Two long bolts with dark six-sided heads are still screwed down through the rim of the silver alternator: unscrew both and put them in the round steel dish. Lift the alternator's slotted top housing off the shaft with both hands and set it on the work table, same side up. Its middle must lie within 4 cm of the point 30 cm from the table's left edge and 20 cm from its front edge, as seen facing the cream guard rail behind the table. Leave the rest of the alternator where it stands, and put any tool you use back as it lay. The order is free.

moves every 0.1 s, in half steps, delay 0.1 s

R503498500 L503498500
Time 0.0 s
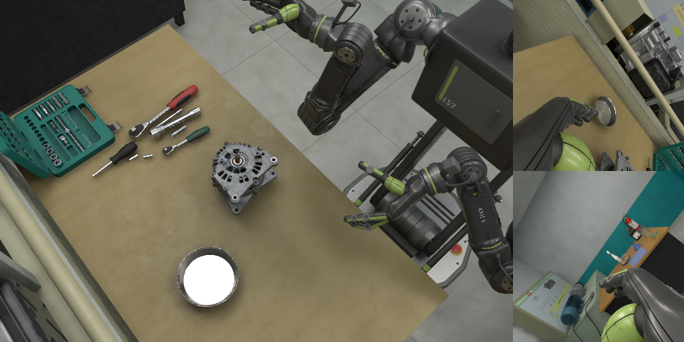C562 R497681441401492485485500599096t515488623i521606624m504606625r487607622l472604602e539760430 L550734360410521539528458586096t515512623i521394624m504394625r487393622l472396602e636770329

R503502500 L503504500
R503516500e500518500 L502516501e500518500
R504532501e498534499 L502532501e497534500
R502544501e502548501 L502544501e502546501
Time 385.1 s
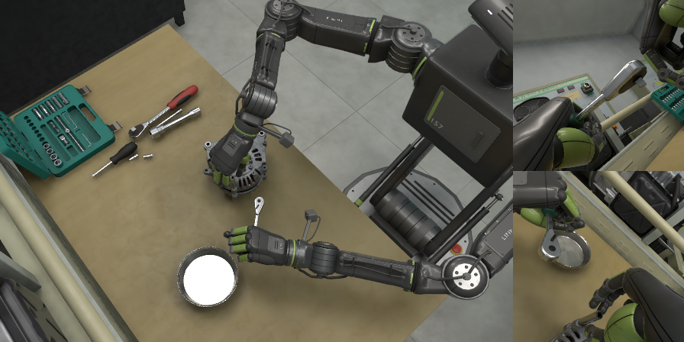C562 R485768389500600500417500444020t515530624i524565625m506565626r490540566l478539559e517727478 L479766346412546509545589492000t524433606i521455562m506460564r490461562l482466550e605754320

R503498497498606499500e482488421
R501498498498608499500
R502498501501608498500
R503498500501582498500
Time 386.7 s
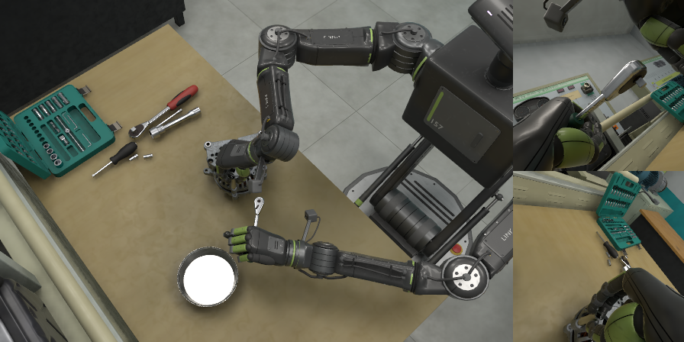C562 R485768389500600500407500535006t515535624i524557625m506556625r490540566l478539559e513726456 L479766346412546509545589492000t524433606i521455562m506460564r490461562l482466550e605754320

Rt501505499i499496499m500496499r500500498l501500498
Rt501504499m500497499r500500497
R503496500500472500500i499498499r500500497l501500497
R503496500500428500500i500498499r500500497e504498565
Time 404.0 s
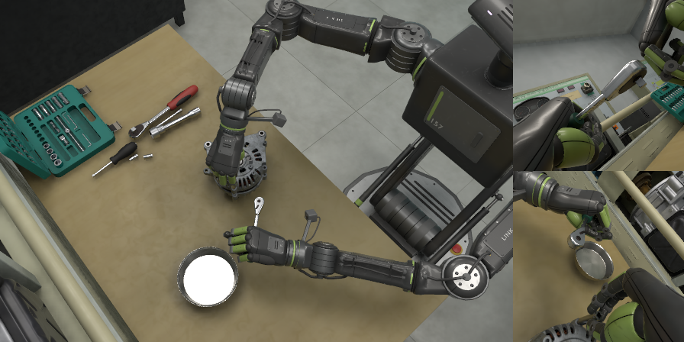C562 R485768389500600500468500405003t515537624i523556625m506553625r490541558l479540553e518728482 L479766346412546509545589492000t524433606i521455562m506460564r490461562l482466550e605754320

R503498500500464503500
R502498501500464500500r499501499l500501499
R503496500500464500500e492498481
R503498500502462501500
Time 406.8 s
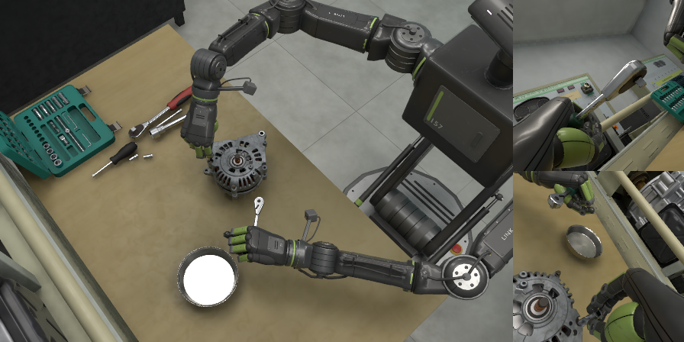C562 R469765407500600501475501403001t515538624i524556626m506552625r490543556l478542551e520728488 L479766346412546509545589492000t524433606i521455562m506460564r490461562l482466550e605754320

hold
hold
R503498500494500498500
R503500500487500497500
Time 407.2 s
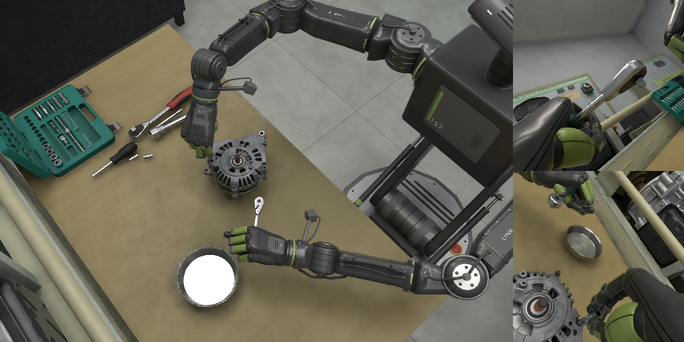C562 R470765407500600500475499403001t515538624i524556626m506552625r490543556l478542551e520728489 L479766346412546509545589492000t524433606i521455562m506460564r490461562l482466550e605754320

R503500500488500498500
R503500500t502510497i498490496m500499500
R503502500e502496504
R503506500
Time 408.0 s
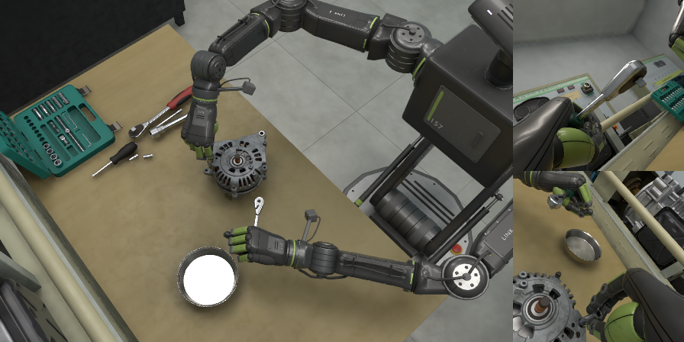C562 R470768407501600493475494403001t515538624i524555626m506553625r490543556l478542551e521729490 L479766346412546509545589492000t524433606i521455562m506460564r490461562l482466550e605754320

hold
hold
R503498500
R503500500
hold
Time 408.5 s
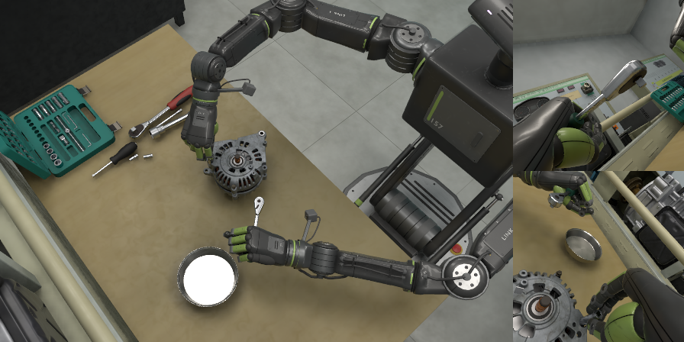C562 R470768407501600493475494403001t515538624i524555626m506553625r490543556l478542551e521729490 L479766346412546509545589492000t524433606i521455562m506460564r490461562l482466550e605754320

R504500501
R504502501
R503496500t503510497m500498499
hold
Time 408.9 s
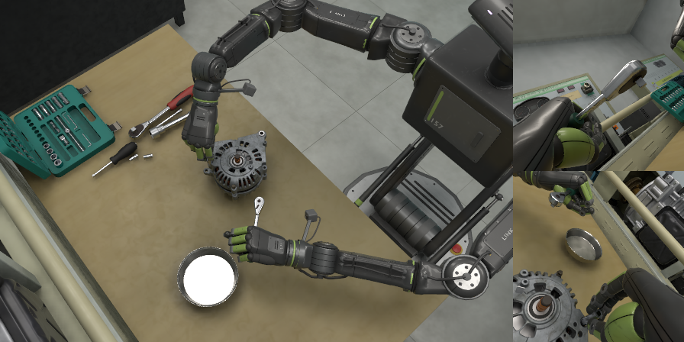C562 R470768407501600493475494403001t515538624i524555626m506552625r490543556l478542551e521729491 L479766346412546509545589492000t524433606i521455562m506460564r490461562l482466550e605754320

hold
hold
hold
hold
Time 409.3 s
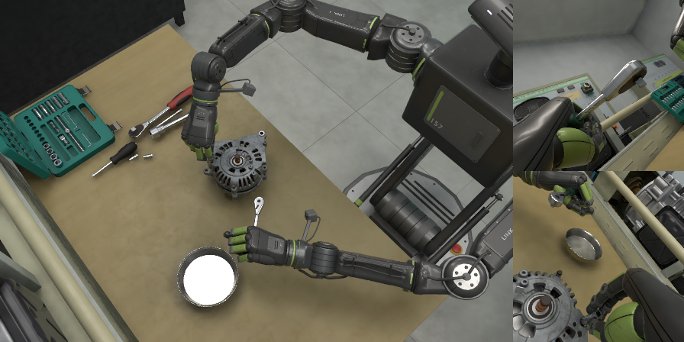C562 R470768407501600493475494403001t516538624i524555626m506552625r490543556l478542551e521729490 L479766346412546509545589492000t524433606i521455562m506460564r490461562l482466550e605754320

Rt502508497i498492497m499500500
R503498500t502507498i498493497
R503502500500500503500
Rm501500500
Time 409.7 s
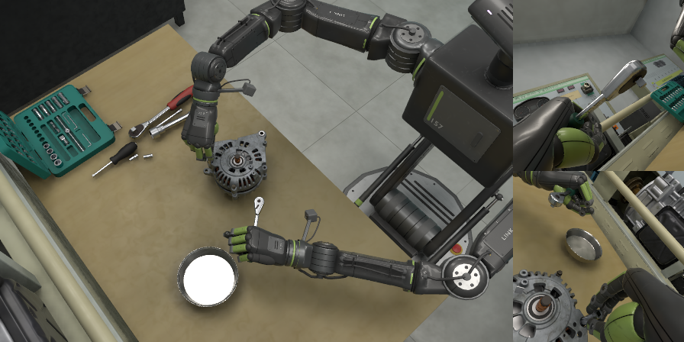C562 R470769407500600493475494403001t516538624i524555625m505552625r490543556l478542551e521729491 L479766346412546509545589492000t524433606i521455562m506460564r490461562l482466550e605754320

R503504500
R503506500t502508498i498492497
R503508500t502509497i498491497m500499500
R502496501t502510497
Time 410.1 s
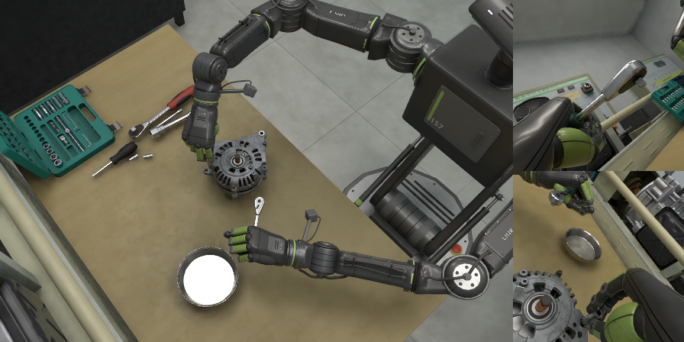C562 R470769407500600493475493404001t516538624i525556625m506552625r490543556l478542551e521730491 L479766346412546509545589492000t524433606i521455562m506460564r490461562l482466550e605754320

hold
R503498500t502509497i497490496m500498499
hold
hold
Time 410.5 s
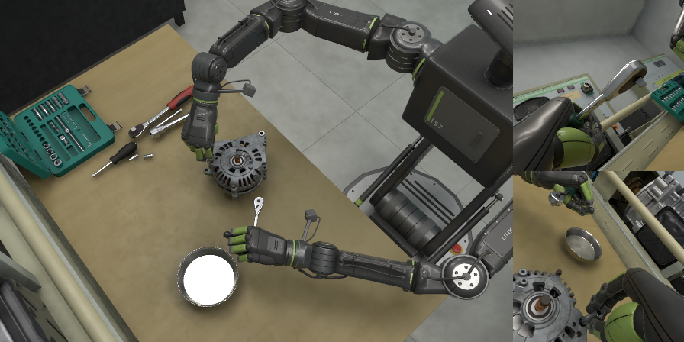C562 R469769407500600493475494403000t516539624i525555626m506552625r490543556l478542551e521730491 L479766346412546509545589492000t524433606i521455562m506460564r490461562l482466550e605754320

hold
R505498504496510502500t502506498i498493497m500501500
R506498505493516502500
R505498504496504502500
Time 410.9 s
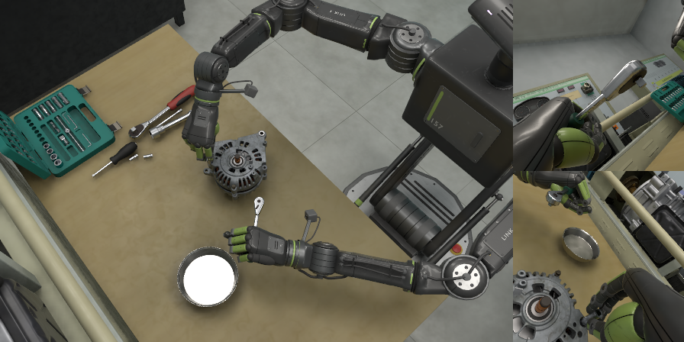C562 R470769407499600491469491405001t516538624i525556625m506553625r490543556l478542551e523730493 L479766346412546509545589492000t524433606i521455562m506460564r490461562l482466550e605754320

R503498500499486502500m500499500
R501498498500476500500
R501498498500474500500
R503498497502472501500
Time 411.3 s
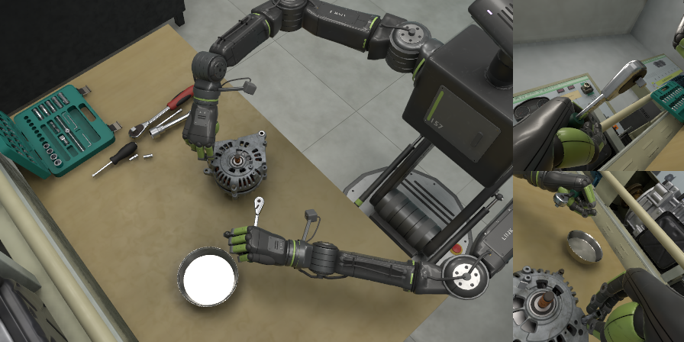C562 R470769407500600490482490402001t516538624i525556625m506552625r490543556l478542551e522730491 L479766346412546509545589492000t524433606i521455562m506460564r490461562l482466550e605754320

R503498500502474501500
R503496500500484500500
hold
hold
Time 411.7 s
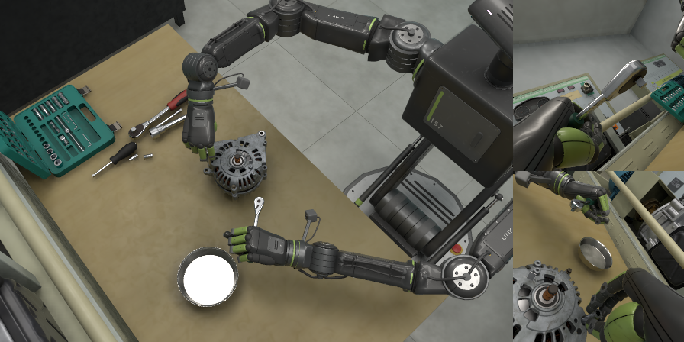C562 R470769407501600490495491401001t517538624i525556625m506551625r490543556l478542551e520731488 L479766346412546509545589492000t524433606i521455562m506460564r490461562l482466550e605754320

R504498498500504500500
R503500497500506500500t499507498m500501500
R501502498500506500500
R501502498500506500500
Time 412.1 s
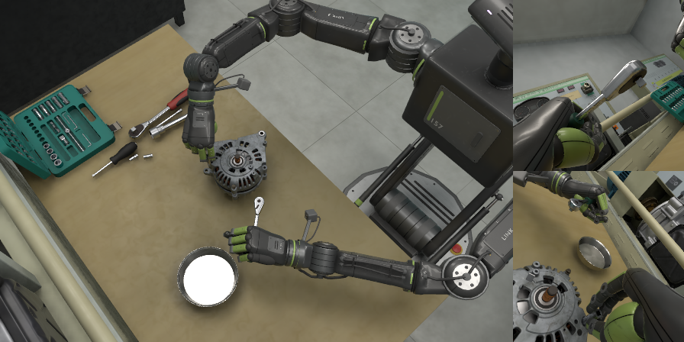C562 R470770407501600490492491401001t516538624i525556625m506552625r490543556l478542551e520731488 L479766346412546509545589492000t524433606i521455562m506460564r490461562l482466550e605754320

R503500500
hold
Rt500508497i497492497
Rt500509497i497491497
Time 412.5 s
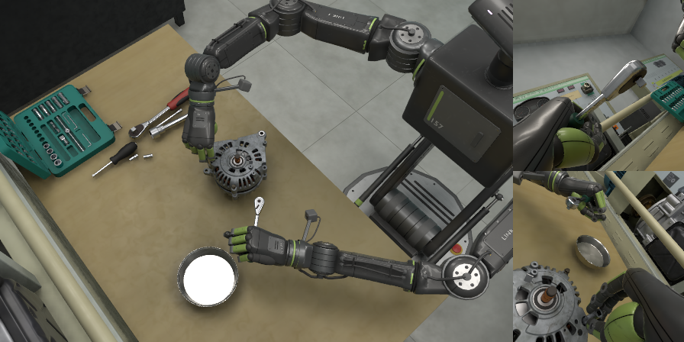C562 R470770407501600490490491401001t516538624i524556625m506552625r490543556l478542551e521731489 L479766346412546509545589492000t524433606i521455562m506460564r490461562l482466550e605754320

Rt500507498i498493498m500499500
Rt500502500i500497499m500499500
Rt500498500i501501499m500501500
Rt500497500i500503500m500504500
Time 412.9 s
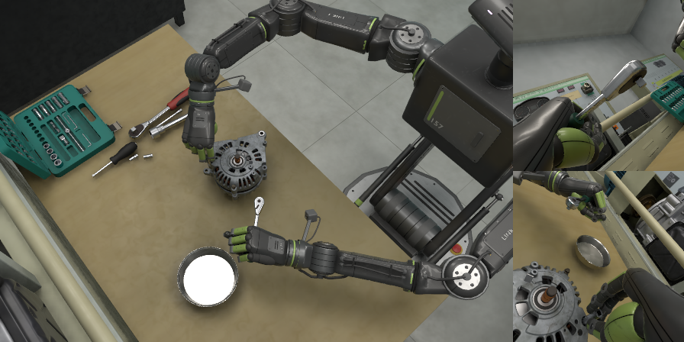C562 R470770407501600490490491401002t516537624i525557626m506551625r490543556l478542551e521731489 L479766346412546509545589492000t524433606i521455562m506460564r490461562l482466550e605754320

Rt500495500i500505500m500506500
Rt500492500i500508500m500514500r500498504l501498503
Rt500494500i499506499r500499504l500499503
Ri499503500m500506501r500498507l501498506
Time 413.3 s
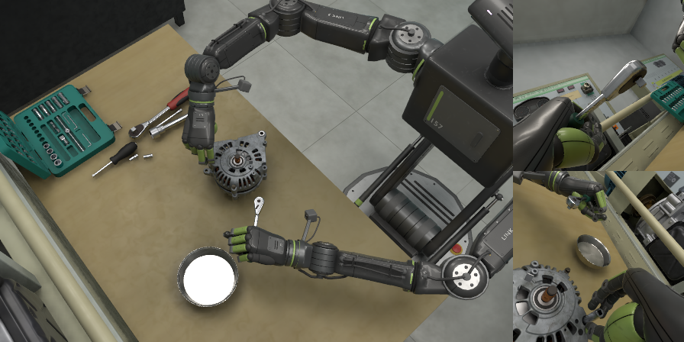C562 R470770407501600491490491401019t516530624i524564625m506564624r490541559l478540553e521731489 L479766346412546509545589492000t524433606i521455562m506460564r490461562l482466550e605754320

Rt499499500l500499503
R503492500r500500503l500500503
R503486500i500499500r500500502l500500502
R503478500r500500502
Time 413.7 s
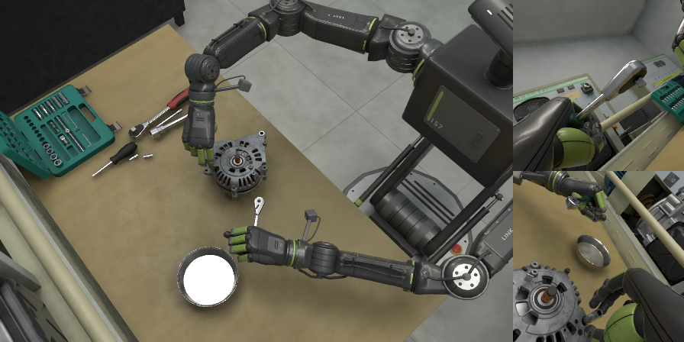C562 R470769407501600491490491401021t515529624i524565625m506565626r490541564l478540558e521731489 L479766346412546509545589492000t524433606i521455562m506460564r490461562l482466550e605754320

R503472500
R503470505r500500502l501500501
R505474517502502501500r500500501
R508488556507504501500
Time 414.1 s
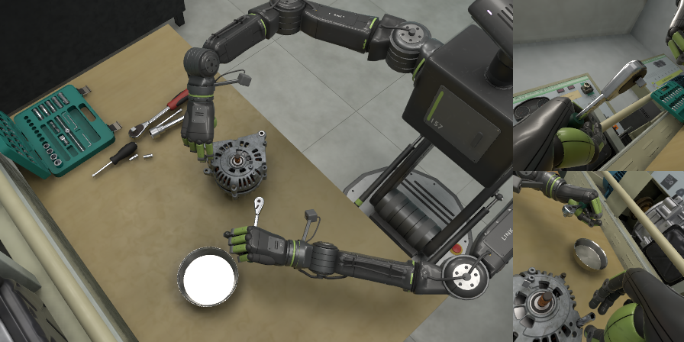C562 R470764408500600491489491401020t515529624i524564625m506565626r490540566l479539559e521730490 L479766346412546509545589492000t524433606i521455562m506460564r490461562l482466550e605754320

R512504595510506500500
R512514608513508500500
R512520595511508499500
R508532553507506501500
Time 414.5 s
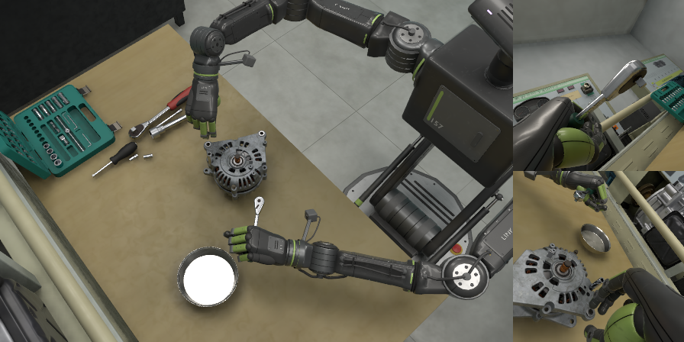C562 R472767429500600499484499401020t515529624i524564625m506565626r490540566l479539559e529729502 L479766346412546509545589492000t524433606i521455562m506460564r490461562l482466550e605754320

R504540511503506500500
R500538484501506498500
R495528475500506500500
R488516467500508500500
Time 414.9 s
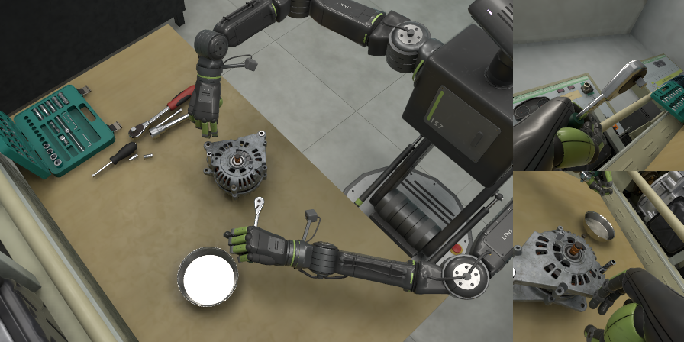C562 R471775429500600500480500402020t515529624i524564625m506565626r490540566l479539559e529730502 L479766345412546509545589492000t524433606i521455562m506460564r490461562l482466550e605754320

R483504458500512500500e477500468
R481500451500512500500e475494464
R482500446499512502500i501505501e476500463
R486498445500514500500i501506502
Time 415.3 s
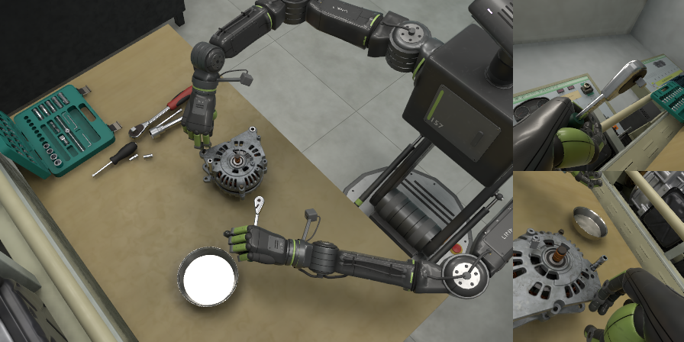C562 R466776420500600500471500404018t515529624i523560624m506564626r490540566l479539559e524730496 L479766346412546509546589492000t524433606i521455562m506460564r490461562l482466550e605754320

R494496444502514501500i501506502
R501496444502514501500i501506501
R506496445499514502500
R509496445499512502500
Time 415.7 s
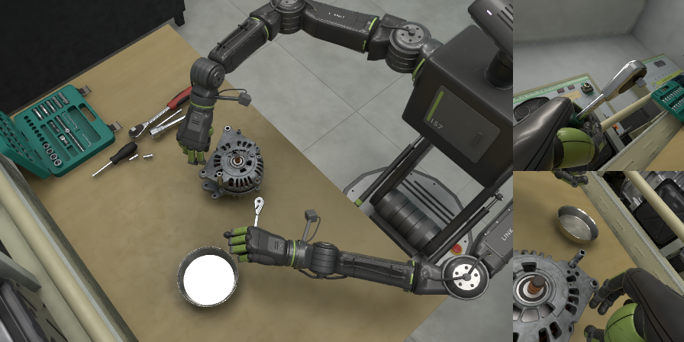C562 R465776408500600500461500408021t515529624i524566626m506564626r490540566l479539559e521730489 L479766345412546509545589492000t524433606i521455562m506460564r490461562l482466550e605754320

R509496445500508500500
R506496445500506500500i501500500
R505498447499506502500
R509498448499506502500i500499500
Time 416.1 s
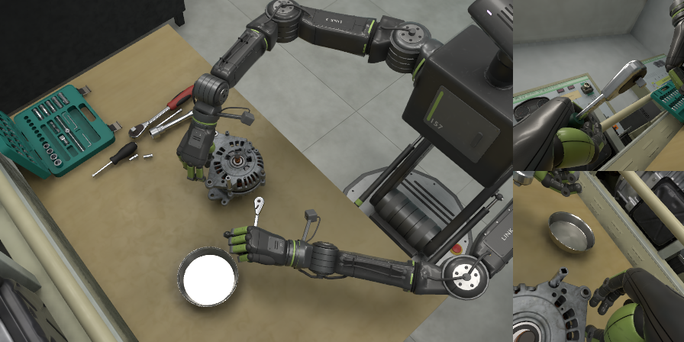C562 R466776397500600500456500410022t514529624i524567626m506564626r490540566l479539559e517731481 L479766346412546509545589492000t524433606i521455562m506460564r490461562l482466550e605754320

R513496449500508500500i500499500
R524496452500510500500i499498500
R535496457499512502500t503501501e494494479
R543496463499514502500e496492486
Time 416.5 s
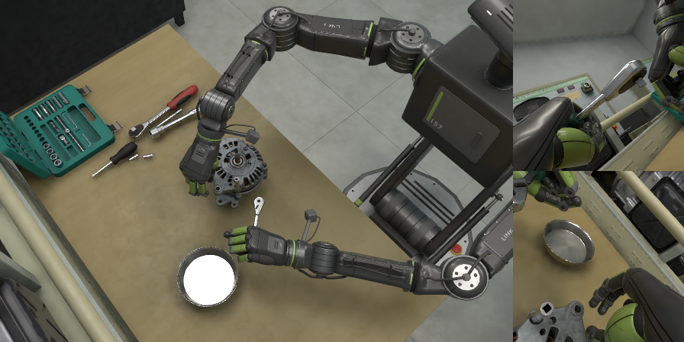C562 R470776387500600500449500414020t513530624i524565626m506564626r490540566l479539559e516730475 L479766346412546509545589492000t524433606i521455562m506460564r490461562l482466550e605754320

R545496470500514500500t504500501e498492490
R541498479500512500500t503499500
R531498484500510500500t502498500
R519498492t501498500
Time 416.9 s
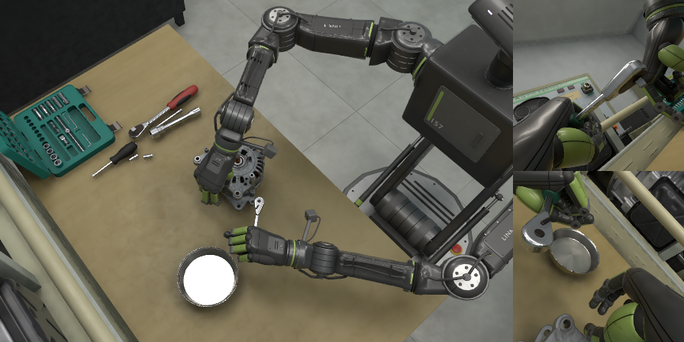C562 R478776381500600500442500419019t516531624i524565626m506564626r490540566l479539559e515729474 L479766346412546509545589492000t524433606i521455562m506460564r490461562l482466550e605754320

R510498498500502500500t500497500
hold
hold
R497476497
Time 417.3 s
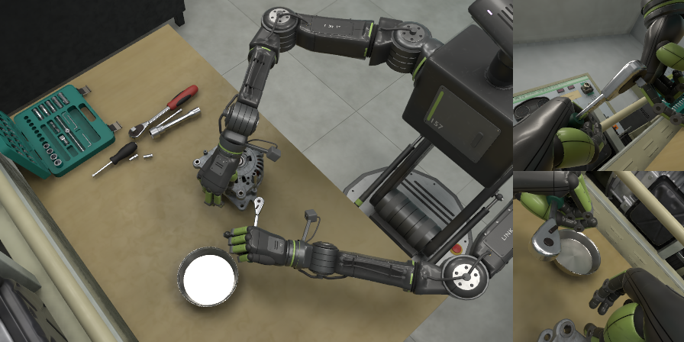C562 R478776381500600500441500419019t516531624i524565626m506564626r490540566l479539559e515729474 L479766346412546509545589492000t524433606i521455562m506460564r490461562l482466550e605754320

R494454498t499496501
R497436513499502502500t499498501
R503434541497504500500t499501500
R510458576495510503500
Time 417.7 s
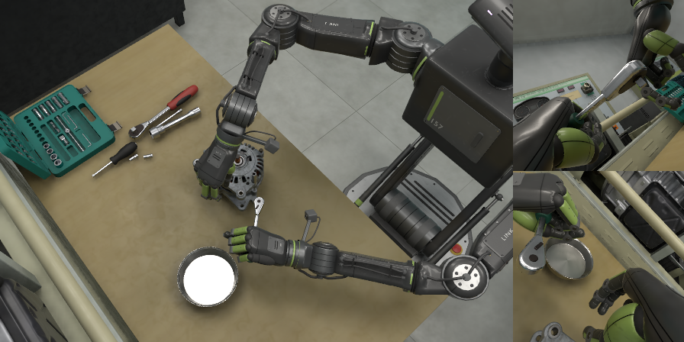C562 R477765384500600499440499420022t515528625i524565626m506564626r490540566l479539559e516726476 L479766345412546509545589492000t524433606i521455562m506460564r490461562l482466550e605754320

R519490600492516506500
R523508611491518508500
R522510606491518508500
R515506564
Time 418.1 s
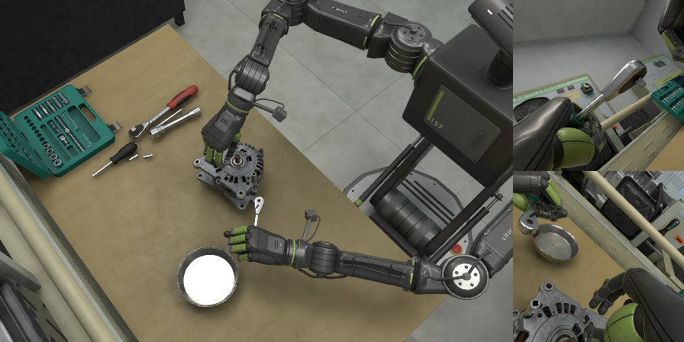C562 R481765407493600493430490429021t515529625i524565626m506564626r490540566l479539559e526727499 L479766346412546509545589492000t524433606i521455562m506460564r490461562l482466550e605754320

R506500521499504502500
hold
hold
hold
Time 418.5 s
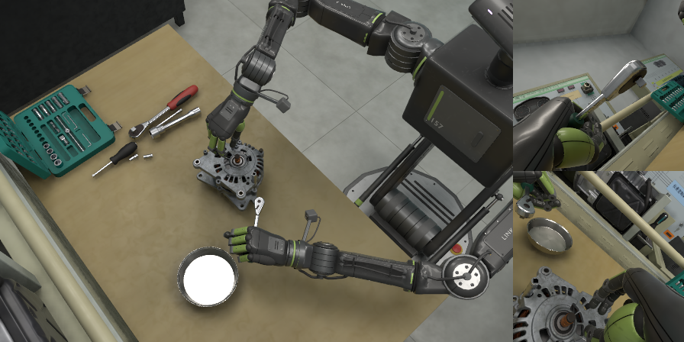C562 R481765409492599493429490430020t515529625i524565626m506564626r490540566l479539559e528727501 L479766345412546509545589492000t524433606i521455562m506460564r490461562l482466550e605754320

R504496501
Rt500498500i500503500m500501500
Rt499484502i501520500m500512501r500499505l500499501
Rt499460498i500544494m500533498r499509529l501498514
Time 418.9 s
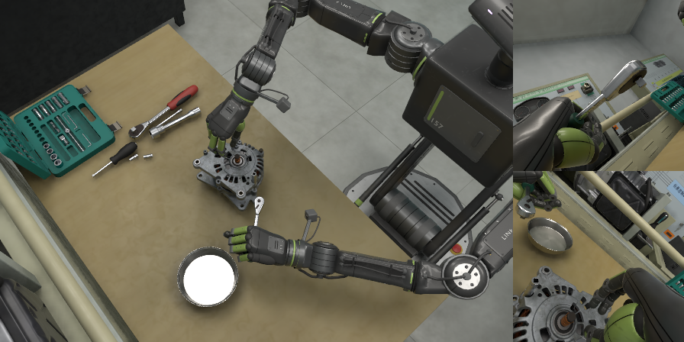C562 R481765409492599493429490430029t515525625i524571626m506568626r490540567l479539560e528727501 L479766346412546509545589492000t524433606i521455562m506460564r490461562l482466550e605754320

Rt500445487i499551487m499553489r495545548l497519540
Rt500453481i497541484m498547485r495576536l492562539
Rt499473484i497522488m498533484r499574510l489582511
Rt501490491i498511492l490564485
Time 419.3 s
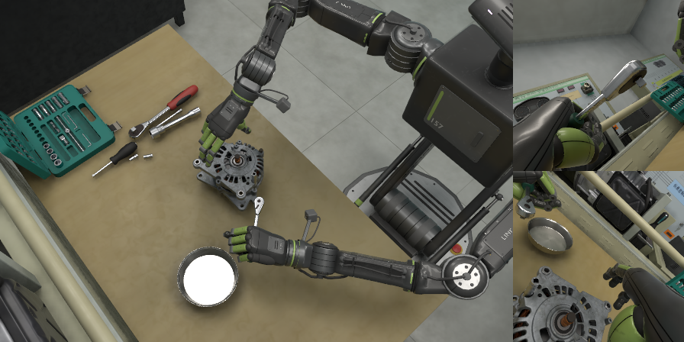C562 R481765409493599493429490430096t514467610i522625611m504624612r485609614l471595605e528727501 L479766346412546509545589492000t524433606i521455562m506460564r490461562l482466550e605754320

Rt501496496r502516493l498529480
Rr501510494l501509490
R503508500t500499499r500507496 L501494514494498498500
R502528501 L497488544487498494500
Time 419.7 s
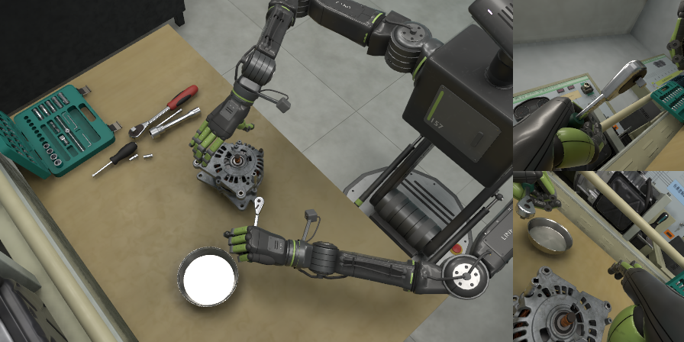C562 R481766409492599493429490430096t515464606i521630607m504630608r488629605l469625584e528728501 L479766346412547508546588490000t524433606i521455562m506460564r490461562l482466550e605754320

R502542501 L496484569481498492500
R503546500 L495484576478496489500
R503540500 L496490569476494488500
R503532500 L496494561479496488500
